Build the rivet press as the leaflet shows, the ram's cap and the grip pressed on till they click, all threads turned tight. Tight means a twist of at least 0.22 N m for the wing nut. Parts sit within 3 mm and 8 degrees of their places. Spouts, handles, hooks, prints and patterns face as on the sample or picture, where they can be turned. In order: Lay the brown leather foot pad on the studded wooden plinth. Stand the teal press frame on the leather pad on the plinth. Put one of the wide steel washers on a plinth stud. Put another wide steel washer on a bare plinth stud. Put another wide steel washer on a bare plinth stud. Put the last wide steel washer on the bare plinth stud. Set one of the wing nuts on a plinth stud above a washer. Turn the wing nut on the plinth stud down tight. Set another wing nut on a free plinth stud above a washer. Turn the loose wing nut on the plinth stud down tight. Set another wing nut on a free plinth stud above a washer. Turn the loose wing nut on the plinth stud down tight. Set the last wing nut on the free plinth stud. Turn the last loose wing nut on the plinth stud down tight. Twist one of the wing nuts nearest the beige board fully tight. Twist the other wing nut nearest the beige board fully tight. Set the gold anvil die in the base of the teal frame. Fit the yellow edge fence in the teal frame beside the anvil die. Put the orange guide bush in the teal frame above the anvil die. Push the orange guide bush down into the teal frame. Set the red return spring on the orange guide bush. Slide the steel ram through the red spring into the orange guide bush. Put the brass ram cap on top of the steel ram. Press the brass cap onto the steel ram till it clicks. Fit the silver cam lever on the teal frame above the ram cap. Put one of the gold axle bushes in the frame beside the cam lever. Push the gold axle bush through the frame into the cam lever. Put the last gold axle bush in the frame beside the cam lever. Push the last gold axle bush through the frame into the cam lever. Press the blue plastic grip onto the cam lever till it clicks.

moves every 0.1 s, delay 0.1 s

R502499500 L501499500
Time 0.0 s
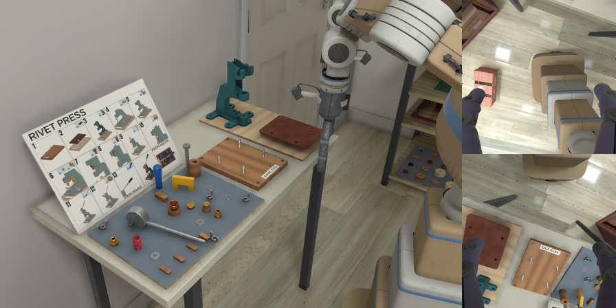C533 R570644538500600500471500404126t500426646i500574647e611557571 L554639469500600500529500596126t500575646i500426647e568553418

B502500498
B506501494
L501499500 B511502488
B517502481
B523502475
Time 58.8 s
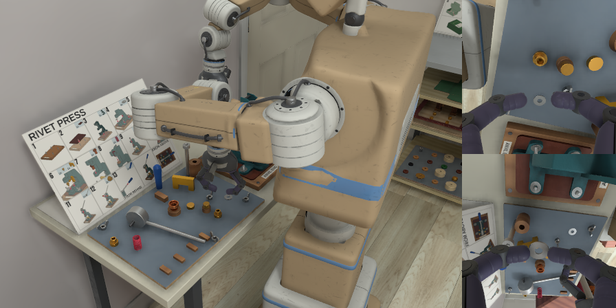C533 R487661543494598482586495449018t500482630i500517630e535576577 L494693494502599510404499529025t500521630i500479631e466605446

R516487549490494500500
R519503543494497500500
R523523534500501500500
R525538525506505500500
R526547518509507500500
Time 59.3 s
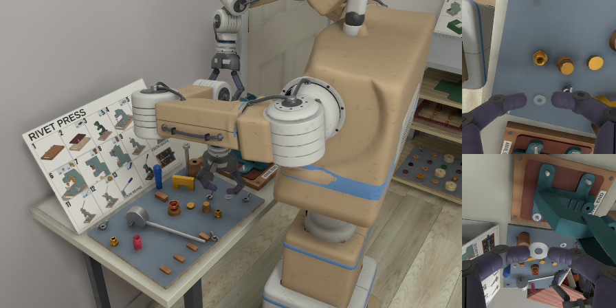C533 R496663566495596471588491454018t500482630i500517630e551577592 L494693495502599510404499529025t500521630i500479631e466605446

R525550514510507500500
R523549511510507499500e504521506
R520546508509507499500
R513538503507505500500
R506529499505503500500
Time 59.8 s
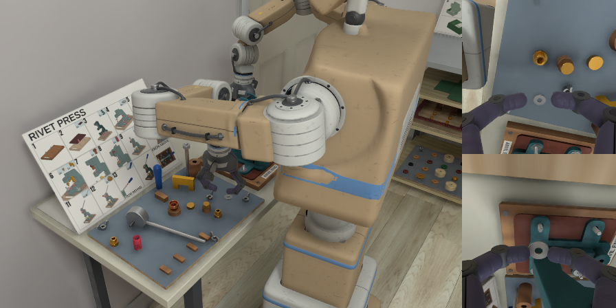C533 R507687573494599486582497443018t500482630i500517630e556589597 L494693495502599510404499529025t500521630i500479631e466605446

R499521495
R497518493
R498509495
hold
hold
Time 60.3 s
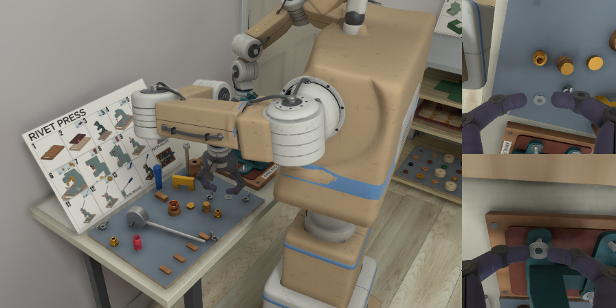C533 R507699572494599490581500441018t500482630i500517630e553597595 L494693495502599510404499529025t500521630i500479631e466605446

hold
hold
R500498498
R499498498
hold
hold
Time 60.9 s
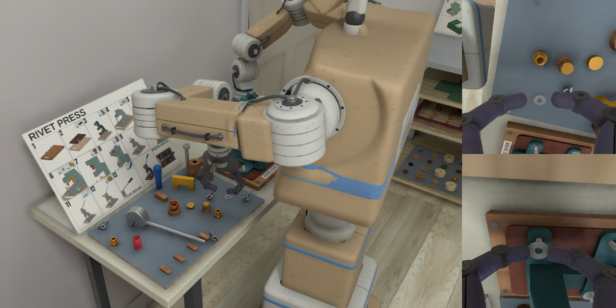C533 R507699572493599490581500441018t500482630i500517630e553597595 L494693495502599510404499529025t500521630i500479631e466605446

hold
R501501498501500501500
R501503498502500501500
R501504498
R501505498
R501507499501500500500
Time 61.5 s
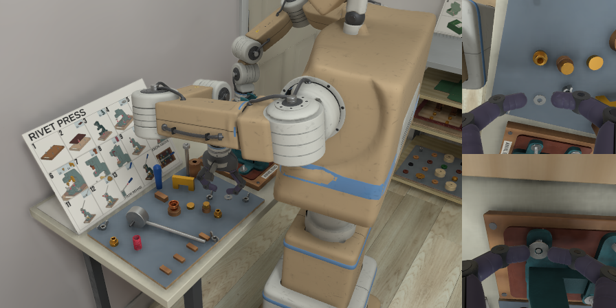C533 R507701571493599492581501441018t500482630i500517630e552598595 L494693495502599510404499529025t500521630i500479631e466605446

R501507499
R501504499
hold
hold
hold
Rt500502499i500498499
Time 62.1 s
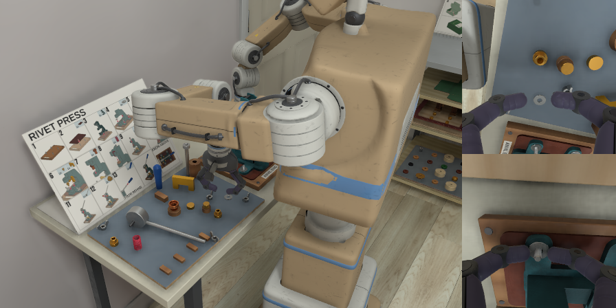C533 R507704572493599493581502441018t500482630i500517630e552600594 L494693495502599510404499529025t500521630i500479631e466605446

Rt500499500i500499500
Rt500498500i500502500
Rt500497500i500503500
hold
hold
Ri500501500
Ri500501500
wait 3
